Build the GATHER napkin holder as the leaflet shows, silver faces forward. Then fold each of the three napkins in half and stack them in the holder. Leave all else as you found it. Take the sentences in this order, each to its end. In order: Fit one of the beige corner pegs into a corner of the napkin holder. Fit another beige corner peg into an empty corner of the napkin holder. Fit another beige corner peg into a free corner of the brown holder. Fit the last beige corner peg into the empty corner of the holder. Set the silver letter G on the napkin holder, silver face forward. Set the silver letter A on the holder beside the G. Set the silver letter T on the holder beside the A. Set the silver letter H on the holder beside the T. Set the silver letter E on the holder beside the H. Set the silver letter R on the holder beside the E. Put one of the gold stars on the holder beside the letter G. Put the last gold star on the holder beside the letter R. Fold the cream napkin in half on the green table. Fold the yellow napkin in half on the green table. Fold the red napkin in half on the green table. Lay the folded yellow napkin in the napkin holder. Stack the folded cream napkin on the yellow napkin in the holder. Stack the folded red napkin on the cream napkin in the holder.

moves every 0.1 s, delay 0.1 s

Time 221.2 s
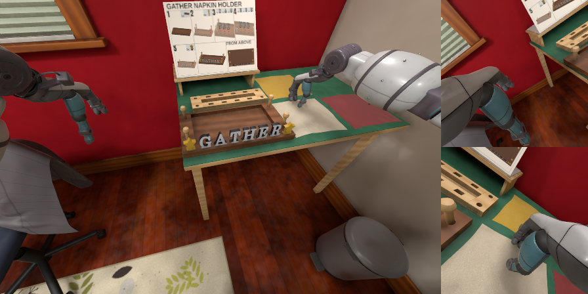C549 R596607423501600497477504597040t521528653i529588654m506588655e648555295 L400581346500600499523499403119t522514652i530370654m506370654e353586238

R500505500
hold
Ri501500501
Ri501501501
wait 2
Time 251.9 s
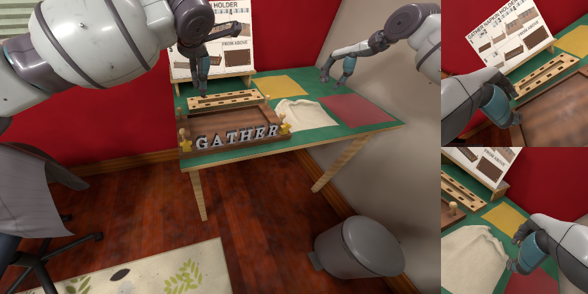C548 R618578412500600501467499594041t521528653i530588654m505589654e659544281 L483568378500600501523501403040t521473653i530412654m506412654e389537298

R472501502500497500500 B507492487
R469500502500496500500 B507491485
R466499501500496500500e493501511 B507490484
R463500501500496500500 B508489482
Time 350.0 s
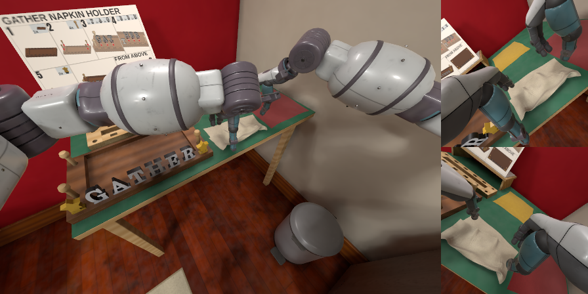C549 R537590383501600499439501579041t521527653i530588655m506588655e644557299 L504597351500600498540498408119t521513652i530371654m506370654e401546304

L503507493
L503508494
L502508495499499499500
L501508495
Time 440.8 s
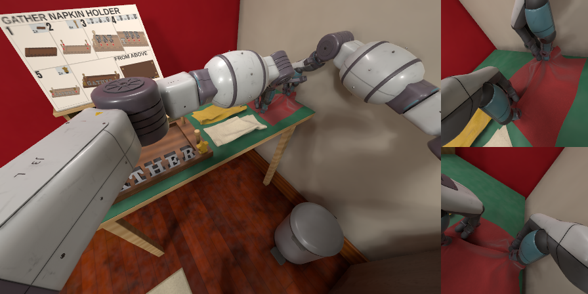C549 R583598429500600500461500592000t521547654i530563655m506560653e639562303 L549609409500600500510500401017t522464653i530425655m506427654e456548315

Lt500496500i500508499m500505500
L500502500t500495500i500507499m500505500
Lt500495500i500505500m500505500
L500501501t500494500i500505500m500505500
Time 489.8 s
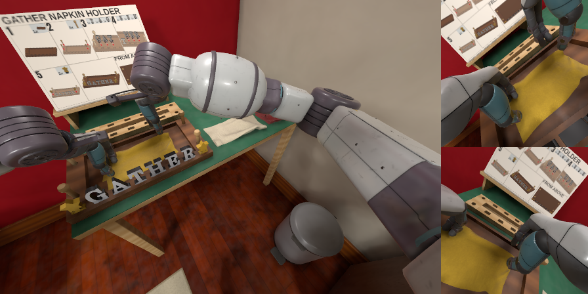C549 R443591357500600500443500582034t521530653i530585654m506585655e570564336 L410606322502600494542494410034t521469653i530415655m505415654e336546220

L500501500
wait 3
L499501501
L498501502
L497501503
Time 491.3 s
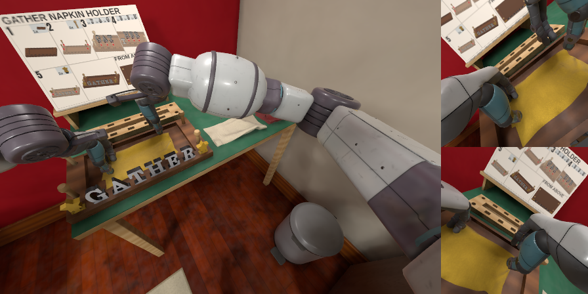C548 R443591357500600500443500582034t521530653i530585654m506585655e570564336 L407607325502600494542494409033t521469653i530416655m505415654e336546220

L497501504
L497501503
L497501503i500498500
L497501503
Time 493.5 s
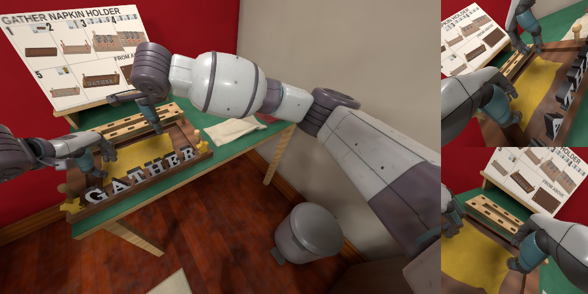C549 R443591357500600500443500582034t521530653i530585654m506585655e570564336 L411602319500600508502508400034t521469653i530415655m505415655e334543202

L502510496503508500500
L501510499
L500508500
L500507500
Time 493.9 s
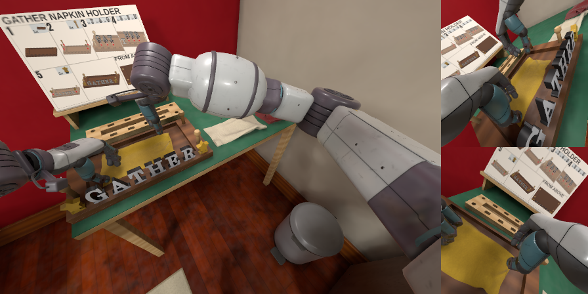C548 R443591357500600500443500582034t521530653i530585654m506585655e570564336 L412605317501599512490512401034t521469653i530415655m505415655e333543197

L500504500
hold
hold
hold
Lt501501501
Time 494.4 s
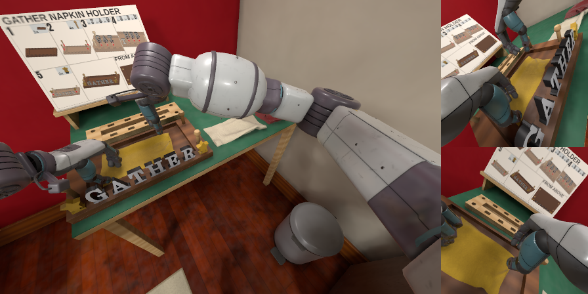C548 R443591357500600500443500582034t521530653i530585654m506585655e570564336 L412607317501599512491512401033t521469653i530415655m505415655e333543197

L499501500
hold
L500501500
hold
Lt501502500
L500501500
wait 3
L499500502
L497500504
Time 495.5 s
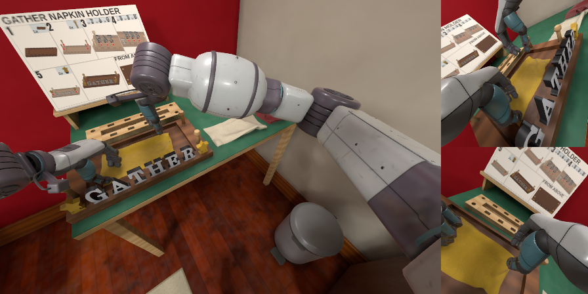C549 R443591357500600500443500582034t521530653i530585654m506585655e570564336 L412606317501599512491512401034t522469653i530415655m505415655e333543197

L497501505
L497500505
L497500505
L497500505t499500500
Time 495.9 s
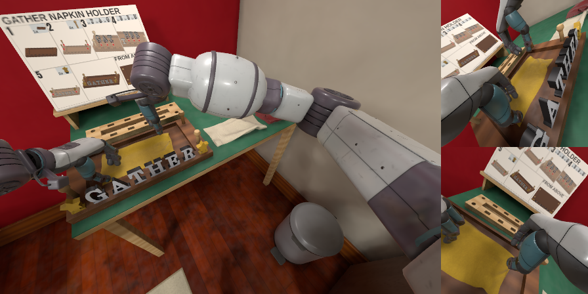C548 R443591357500600500443500582034t521530653i530585654m506585655e570564336 L411606319501599512491512401035t522471654i530415655m505415655e333543198

L497500504t499499500
L497500504
L497500505
L497500505
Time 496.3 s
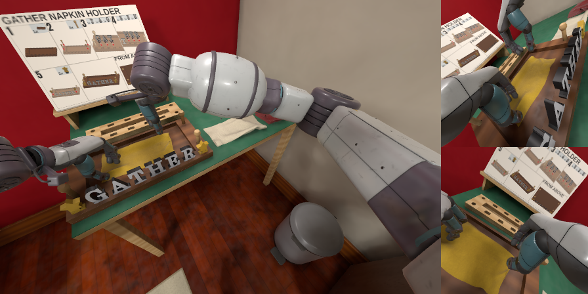C549 R443591357500600500443500582034t521530653i530585654m506585655e570564336 L409606321501599512491512401035t522470654i530415655m505415655e333543198

L497501505
L497501504
L498501504
L498501504
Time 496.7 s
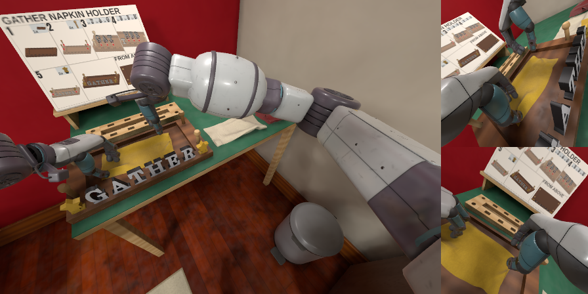C548 R443591357500600500443500582034t521530653i530585654m506585655e570564336 L408606323501599512491512401034t522470654i530415655m505415655e333544200

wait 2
L499501500t499499500
Lt499499499
L500501499
L502501498500501500500
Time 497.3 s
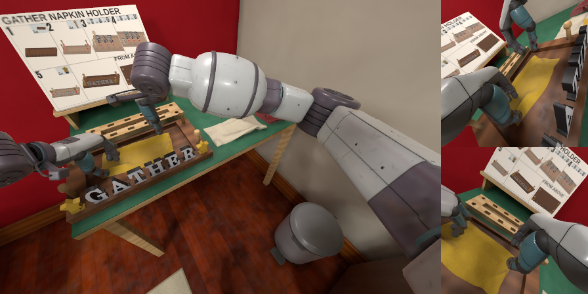C548 R443591357500600500443500582034t521530653i530585654m506585655e570564336 L408606324501599512491512401034t521469653i530415655m505415655e334544200

L504500497500503500500
L504500496500503500500
L504501496500503500500
L505501496500503500500t500501501
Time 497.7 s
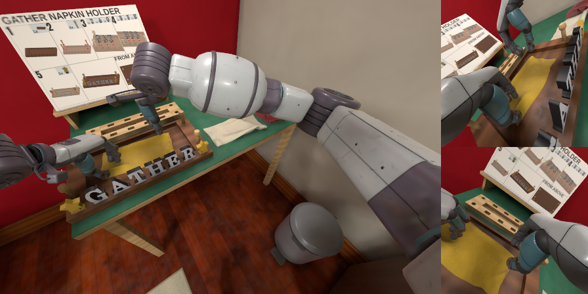C549 R443591357500600500443500582034t521530653i530585654m506585655e570564336 L409607322501599512488512401033t521468653i530415655m505415655e334544199

L506501496500503500500t501501501
L506501496500503500500t501502501
L506501496500503499500
L506501496500503499500t502503501
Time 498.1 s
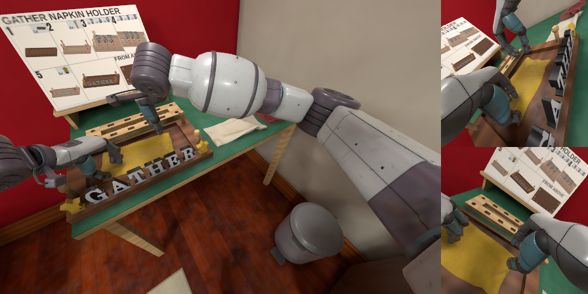C549 R443591357500600500443500582034t521530653i530585654m506585655e570564336 L411607321502599512483512402033t520468653i530415655m505415655e333544199

L506501497500503500500
L506501497500503500500
L506501497500503500500
L506501496500503500500t502502500
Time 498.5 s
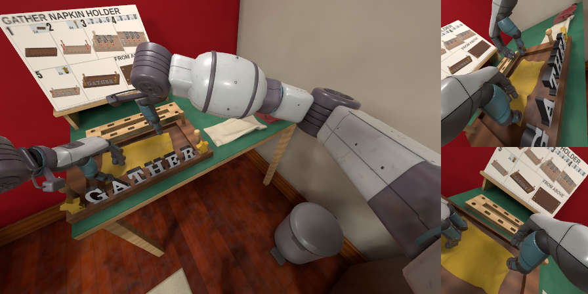C549 R443591357500600500443500582034t521530653i530585654m506585655e570564336 L414606319503599512479512403034t521469653i530415655m505415655e333543199

L507501496500503500500
L507501497500503499500t502502500
L506501498500503499500
hold
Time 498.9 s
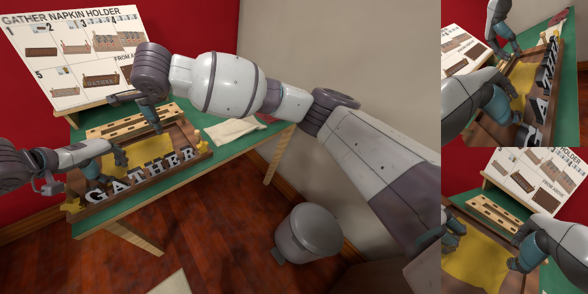C548 R443591357500600500443500582034t521530653i530585654m506585655e570564336 L416606318503599511475512404035t522470653i530415655m505415655e333544199

L501501499
Lt501501500
hold
L500499500500499500500
L500495501499497500500
L497491503498495501500t500501501
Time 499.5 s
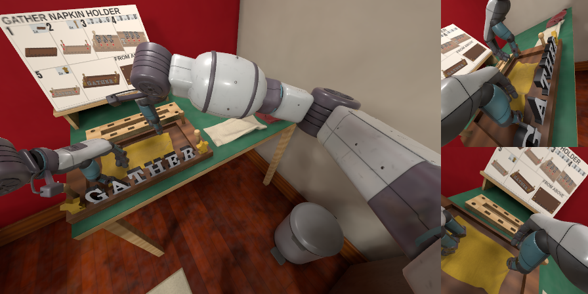C549 R443591357500600500443500582034t521530653i530585654m506585655e570564336 L417606317504599511474512404035t522470653i530415655m505415655e334544199

L492491505498494501500t499499500
L486493507497492501500
L482496509496491501500
L480497510496491501500
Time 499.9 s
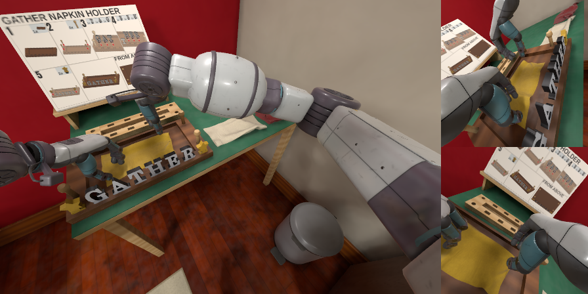C549 R443591357500600500443500582034t521530653i530585654m506585655e570564336 L414603319502600508483508402035t522470653i530415655m505415655e333543200

L481498510496491501500
L483498508496492501500
L486499507497493501500
L490500504498495501500
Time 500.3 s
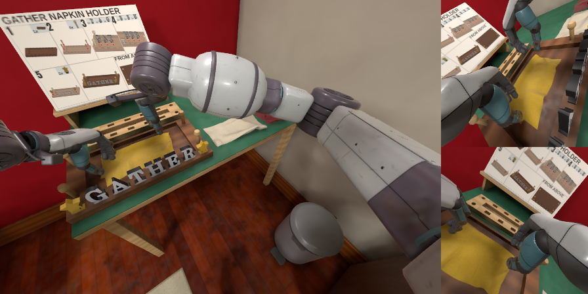C549 R443591357500600500443500582034t521530653i530585654m506585655e570564336 L406602323500600502495502400034t522469653i530415655m505415655e334543203

L495500502
hold
L501500500500500500500
L501500500
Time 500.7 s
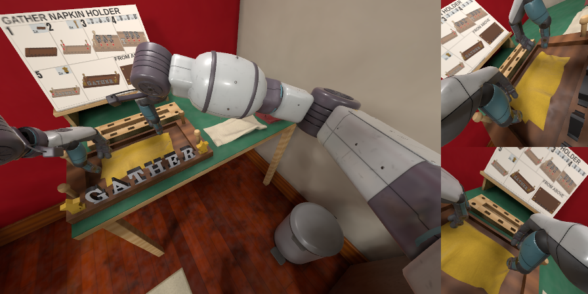C549 R443591357500600500443500582034t521530653i530585654m506585655e570564336 L403602324500600500500500400034t522469653i530415655m505415655e334543204

L500501500
L500503499
L500506499
L500508498
L500509498
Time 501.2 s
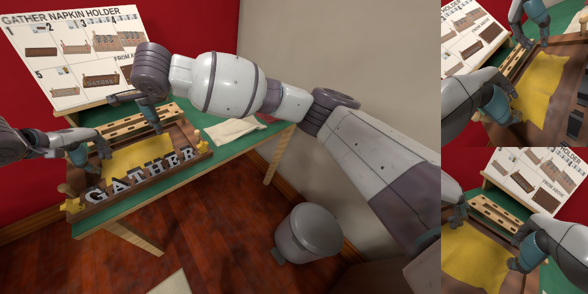C549 R443591357500600500443500582034t521530653i530585654m506585655e570564336 L403603323500600500500500400034t522469653i530415655m505415655e334544204

L500508498
L500506499
hold
hold
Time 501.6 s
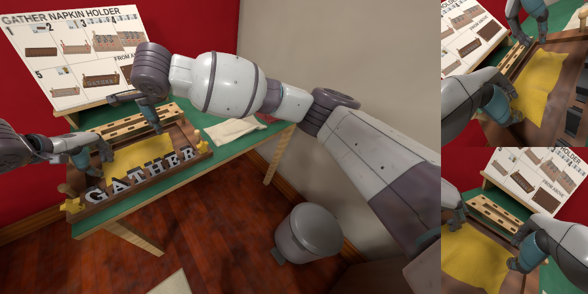C549 R443591357500600500443500582034t521530653i530585654m506585655e570564336 L404606323500600500500500400034t522469653i530415655m505415655e334544204

hold
hold
L500502499
L500503499
hold
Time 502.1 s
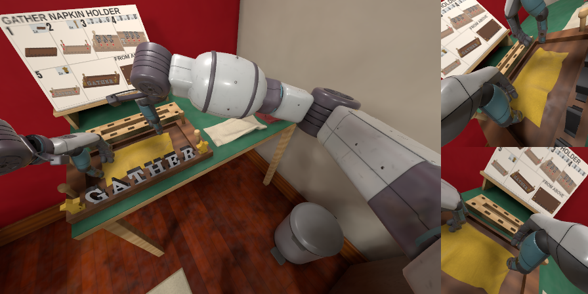C549 R443591357500600500443500582034t521530653i530585654m506585655e570564336 L403607323500600500500500400034t522469653i530415655m505415655e334545203

L500502500
Lm500499500
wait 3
Lt499500500m501500500
hold
hold
Li500500499
Lm500499500
L501501499
L502501497
L502502496m499500500
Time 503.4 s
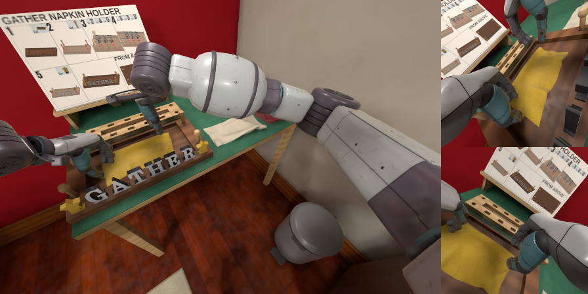C548 R443591357500600500443500582034t521530653i530585654m506585655e570564336 L404607323500600500500500400034t522469653i530415654m506415654e334545203

L502502495i500500501
L503501495
L503501495t500502501
L503502495
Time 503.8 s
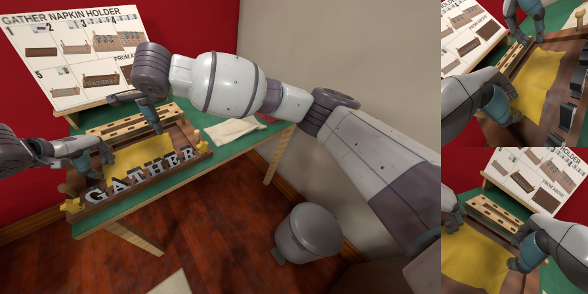C548 R443591357500600500443500582034t521530653i530585654m506585655e570564336 L404607321500600500500500400033t521468653i530415655m505414654e334545202

L503502495t501502501
L504502496
L503501496
Lt502504500
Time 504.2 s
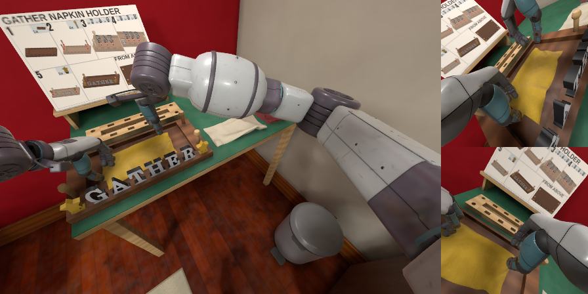C548 R443591357500600500443500582034t521530653i530585654m506585655e570564336 L406607319500600500500500400033t520468653i530415655m505414654e334544202

hold
hold
hold
L501501500500499500500t500503500i500498499m500498500
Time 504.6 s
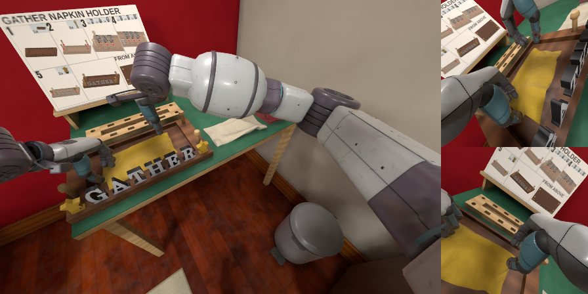C549 R443591357500600500443500582034t521530653i530585654m506585655e570564336 L406607318500600500500500400036t522471653i530415655m505414654e334544201

L500501501500496500500t500507500i500494499m500495500
L498501502500492500500t500511500i500489500m500492500
L497501503500491500500t500512500i500492501m501491501
L497501503500491500500t500510500m501492501
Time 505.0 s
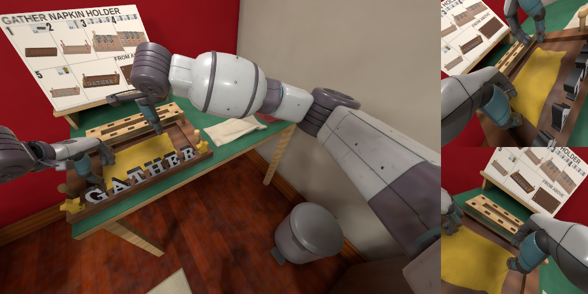C548 R443591357500600500443500582034t521530653i530585654m506585655e570564336 L406607319500600500505500400047t522476653i530408654m505410654e334545202

L497501503500491500500m500494500
L497502503500492500500t500501500m500495500
L498502503500494500500t500496500
L498501502500496500500t500494500
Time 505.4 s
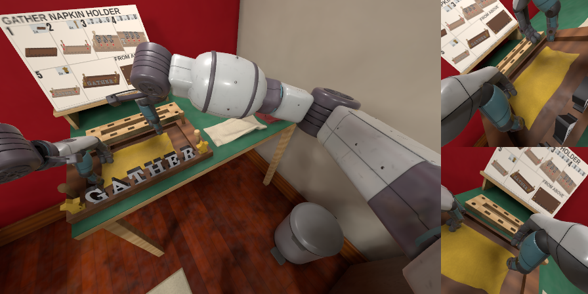C548 R443591357500600500443500582034t521530653i530585654m506585655e570564336 L404607320500600501519501402061t522485653i530405655m506402654e334546205

Li500503499m500500501
Lt500492499i500506499m500503500
Lt500488499i500509499m500505500
Lm500505499
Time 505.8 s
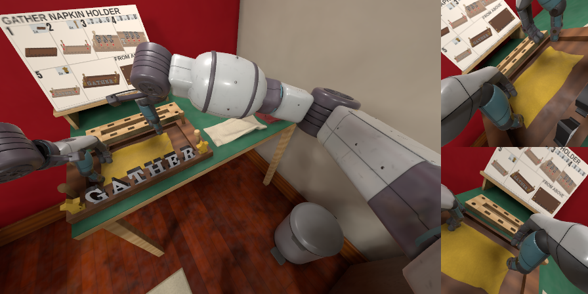C548 R443591357500600500443500582034t521530653i530585654m506585655e570564336 L404607320500600501521501402051t522477653i530409654m506403654e334546205

Lt500495500m500504500
Lt500499500i500502500m500503500
Lt500501500m500503500
Lt500500501
Lt500501500
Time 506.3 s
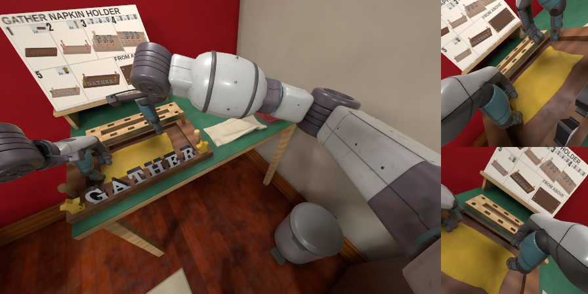C548 R443591357500600500443500582034t521530653i530585654m506585655e570564336 L404607320500600501521501402039t522471653i530415654m506408654e334546206

Lt500501500
L500499500t500502500i500498501m499500501
L500496500t500504501i500495501m499499501
L500492500t500504501i500494501
L500488500m500499500
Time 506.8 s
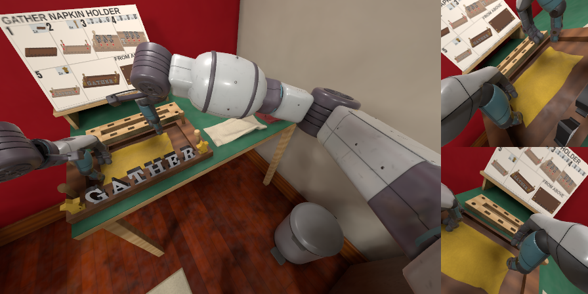C549 R443591357500600500443500582034t521530653i530585654m506585655e570564336 L404606320500600501521501402043t521474653i530412655m505409655e334546205

L500484500i500498500
L500480500
L500478500
L501479500
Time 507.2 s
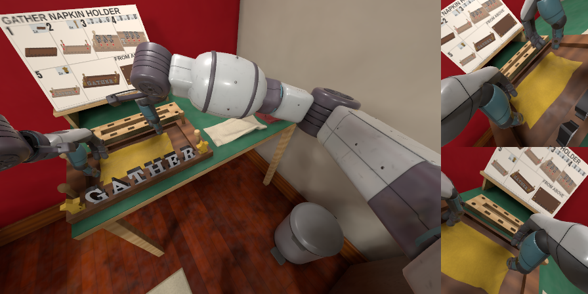C549 R443591357500600500443500582034t521530653i530585654m506585655e570564336 L404601320500600501521501402046t521475654i530409655m506408655e334545205

L500483500
L500487501
L500493500
hold
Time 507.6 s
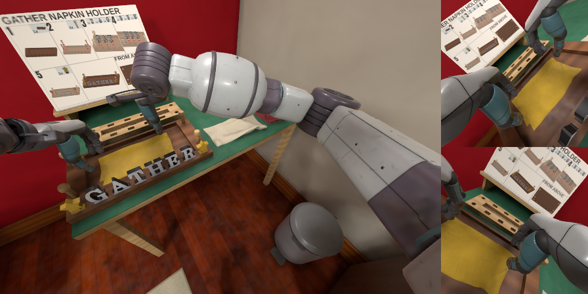C549 R443591357500600500443500582034t521530653i530585654m506585655e570564336 L404593321500600501521501402047t521475654i530409655m506408655e334543206

hold
R500499500t500501500 L500500500t500498500i500501500m500501500
R503493500t500499500i500501500m500501500 L503495502t500495500i500505500m500504500
R506487500e504490502 L507488503500499500500m500505500
R508481500t500499500i500501500e505486503 L511482504t500496499i500503499m500501499
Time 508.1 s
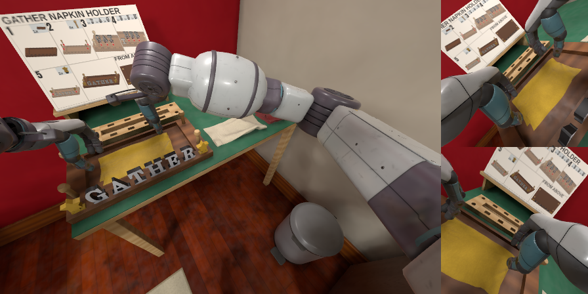C549 R443591357500600500443500582034t521531653i530585654m506585655e571564336 L404592320500600501521501402045t522474654i530409655m506409655e334543206

R510479499 L513480505499499500500t500492498i500505499m500502499
R514476500 L516478507499499500500t499500500i500501500m500501500e503495525
R518477502 L520478509500498500500t500502501m500502501
R526481506 L527481511
